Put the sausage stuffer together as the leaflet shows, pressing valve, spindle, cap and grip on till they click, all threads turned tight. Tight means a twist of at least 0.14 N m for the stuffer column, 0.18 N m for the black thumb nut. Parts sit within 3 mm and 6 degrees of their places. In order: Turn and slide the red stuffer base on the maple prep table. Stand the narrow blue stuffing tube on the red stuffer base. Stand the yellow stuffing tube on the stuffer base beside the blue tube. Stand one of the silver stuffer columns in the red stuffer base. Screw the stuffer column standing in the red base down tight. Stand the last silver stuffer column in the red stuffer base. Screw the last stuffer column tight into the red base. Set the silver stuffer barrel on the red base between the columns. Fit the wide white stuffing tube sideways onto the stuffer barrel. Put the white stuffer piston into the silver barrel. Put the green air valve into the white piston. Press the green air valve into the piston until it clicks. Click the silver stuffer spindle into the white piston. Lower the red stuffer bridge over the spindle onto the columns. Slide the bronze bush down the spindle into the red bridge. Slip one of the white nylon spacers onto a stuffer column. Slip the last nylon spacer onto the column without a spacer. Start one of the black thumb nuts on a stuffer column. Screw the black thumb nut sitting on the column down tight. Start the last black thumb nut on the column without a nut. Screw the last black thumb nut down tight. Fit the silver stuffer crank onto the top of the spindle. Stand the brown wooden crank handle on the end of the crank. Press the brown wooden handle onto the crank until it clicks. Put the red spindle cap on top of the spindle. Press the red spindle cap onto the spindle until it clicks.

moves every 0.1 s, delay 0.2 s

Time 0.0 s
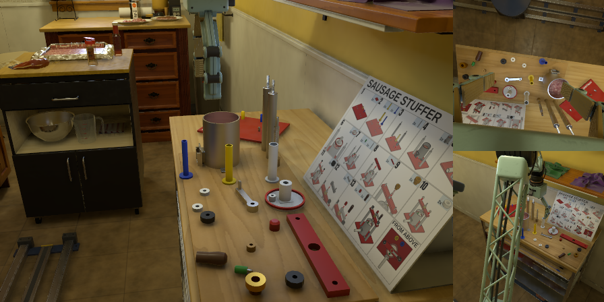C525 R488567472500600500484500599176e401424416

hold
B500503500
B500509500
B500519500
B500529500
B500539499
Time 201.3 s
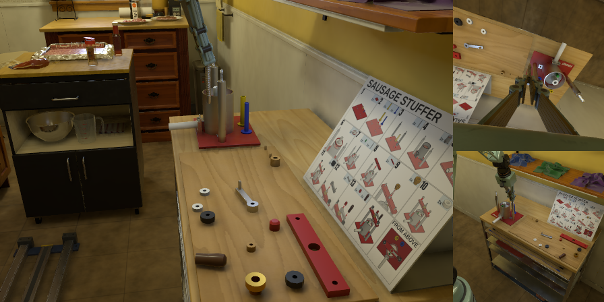C525 R484558537527596508468501595008e372411490

R517485552502495500500
R518491549502496500500
R515505537502497499500
R510515524
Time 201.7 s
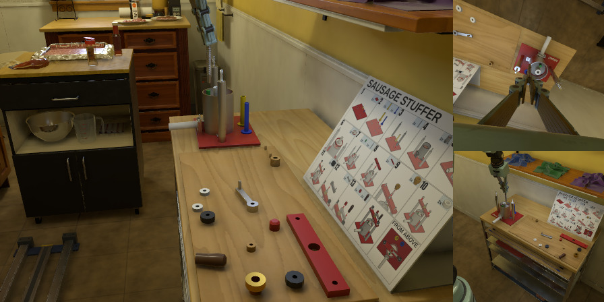C525 R489551560524597509461501592008e378416499

R505516512
R501512503
R500507500
R500505499
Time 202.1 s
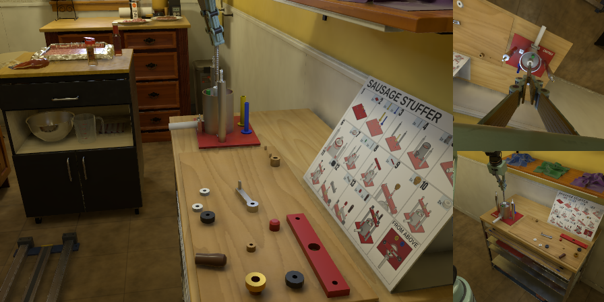C525 R492556567525596511460500591008e382419504

R500503500
hold
hold
R500502500499500500500
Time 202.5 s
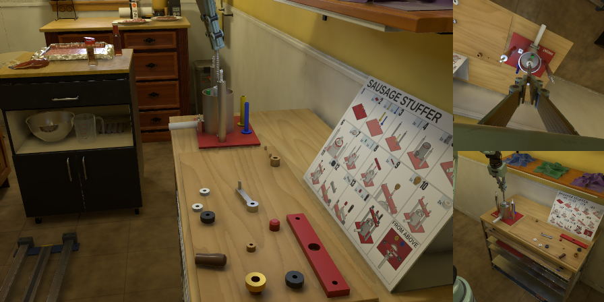C525 R492558567525596512460500591008e382419504

R500503500
R500504500499500499500
R500504500
R500505500
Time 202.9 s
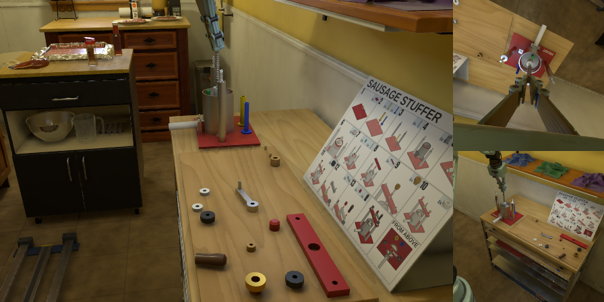C525 R492559567525596510460501591008e383420504

R500506500
R499508500
R499510500
R500509500
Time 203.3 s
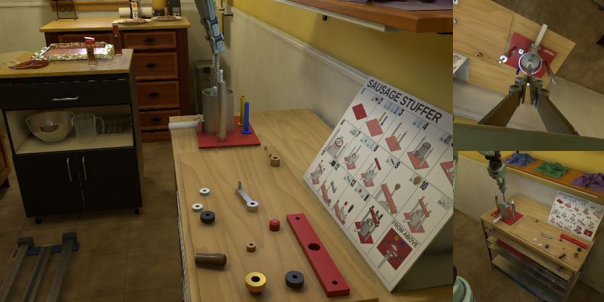C525 R492561567526596510460501591008e383420505

R500505500
hold
hold
R500503500
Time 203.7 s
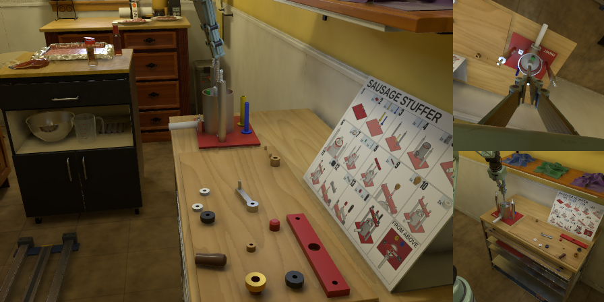C525 R492564567526596510460501591008e384421506

R501505500
R501507500
R501510500
R501512500
R501515500
R501516500
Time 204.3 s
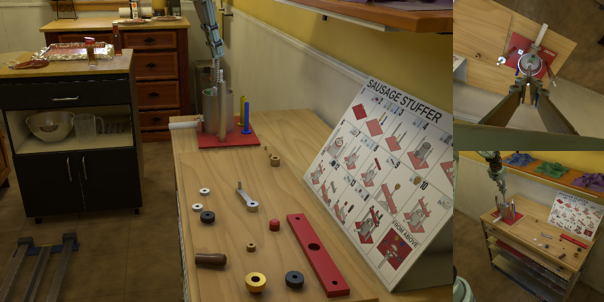C525 R492564567526596511460501591008e384421506

R501518500
hold
hold
R500513500
R500507499
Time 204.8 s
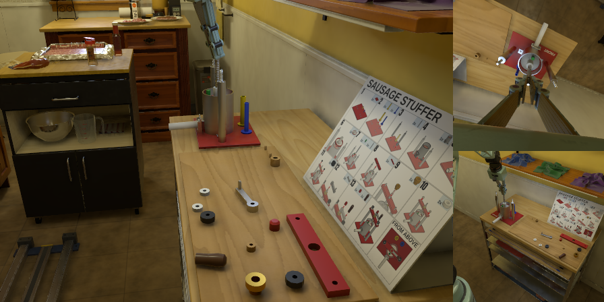C525 R492565567527596511460501591008e384421506

R499503499
R499500499499500501513
hold
hold
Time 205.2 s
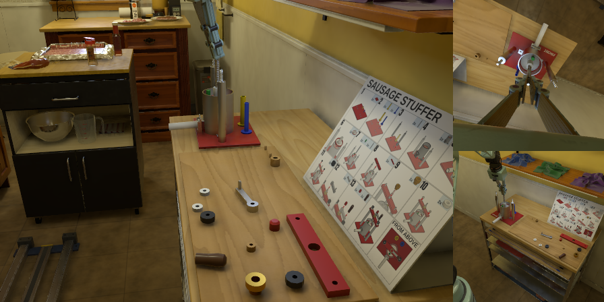C525 R492564567526596511460501591008e384421505

hold
R500498500
R498490499
R495481497
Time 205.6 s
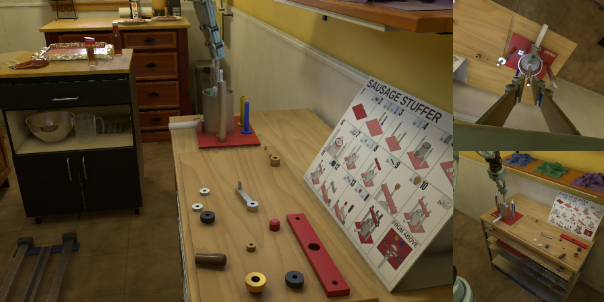C525 R492564567526596510460501591021e384421506

R490470493500499500500
R488466486501497500539
R485474470501496501500
R484488455501495502500
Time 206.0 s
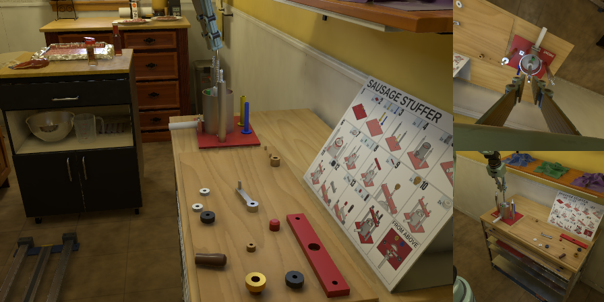C525 R488553564526596511458501591021e377416501

R485501447501493502500
R485507443501492502500
R486511443502491502500
R487513444502491502500
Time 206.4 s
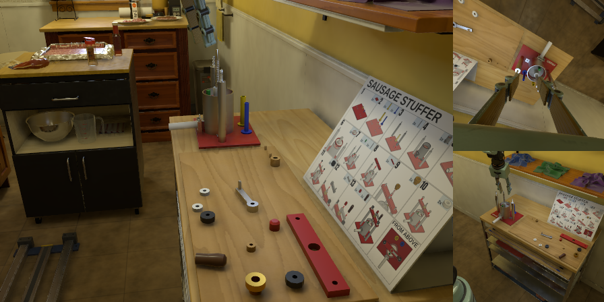C525 R480552540523596517448498585060e369409487

R487514444501490502500
R487515445501490502500
R487516445501489502500
R487515444501489502500
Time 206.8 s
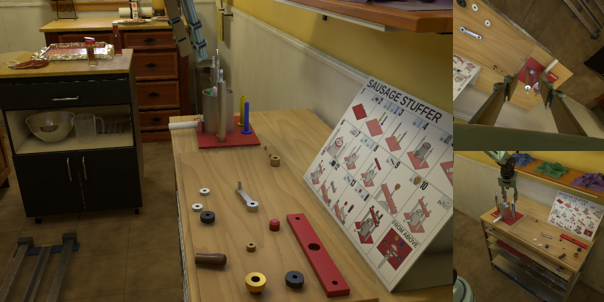C525 R475557520520595523437494577060e367406475

R490515444502489502500
R493516444502488501500
R497518444502487501500
R501518444502487501500
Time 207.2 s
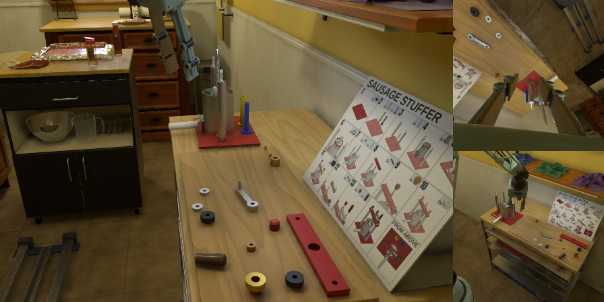C525 R470563496515594531425490565060e369406463

R508520445503488500500
R513520446503488500500
R518520448503487499500
R523521450503487499500
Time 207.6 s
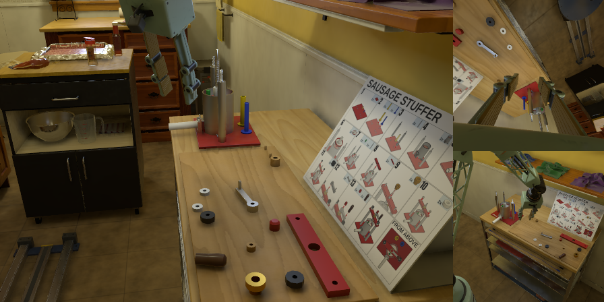C525 R472571473509591540414487549060e380411449

R528521452503488499500
R532521455504489498500
R536520458504489497500
R539520460504489497500
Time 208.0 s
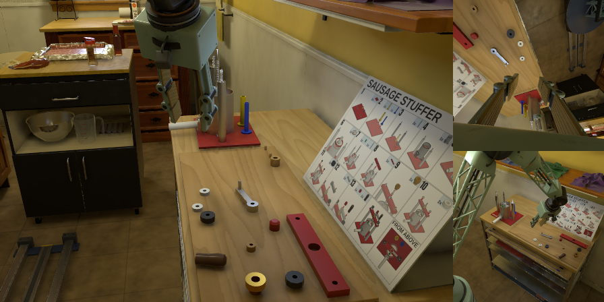C525 R483579452503588547406486531060e398423434

R541520461504489497500
R541521462505490496500
R542521462505491496500
R541520463505491496500
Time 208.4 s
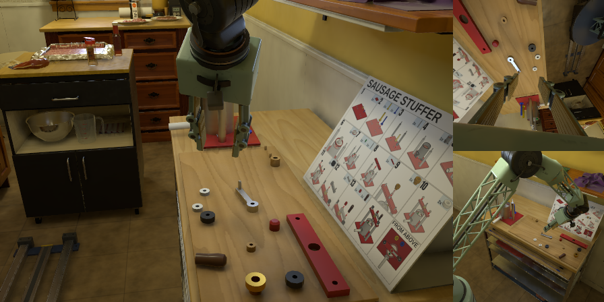C525 R499587435497584554402488514060e415441419

R542520463505491495500
R541520463505492495500
R540521464505494495500
R539521466505495496500
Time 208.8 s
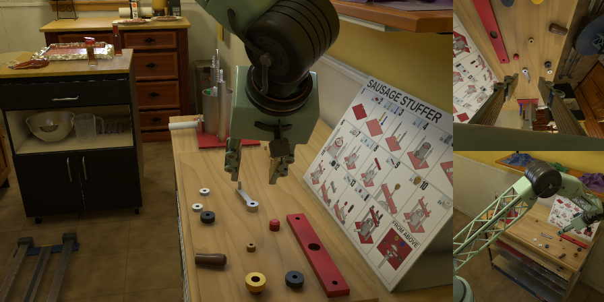C525 R518596416492580560400492497060e431464406

R537521469505495496500
R536522472504496496500
R533525477503497496500
R530526482503497497500
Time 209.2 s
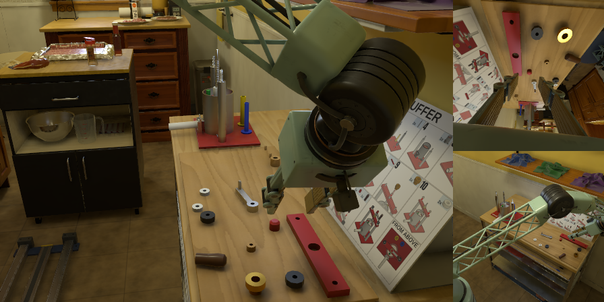C525 R533605402489576564401496488060e442491395

R523526492503498497500
R514524502
R505515507501501498500
R502509507
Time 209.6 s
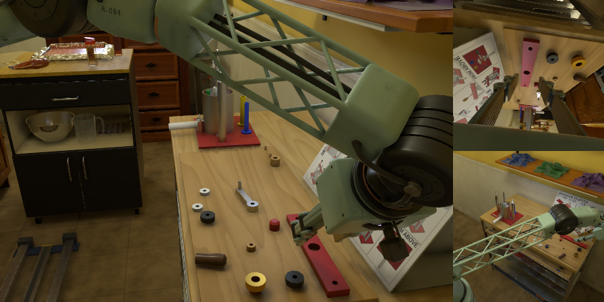C525 R540614399488574566401499484060e449513391

R500504504
hold
hold
R500504504
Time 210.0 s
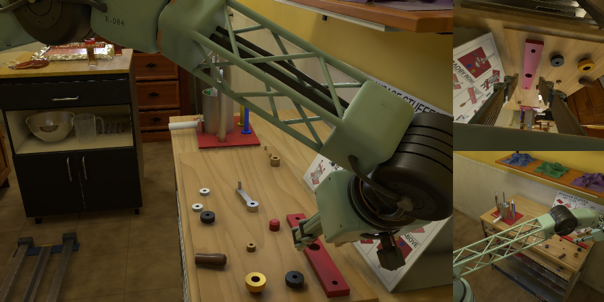C525 R540616401489574566401500484060e449513392

R499508508
R499512512
R498513513
R498511511
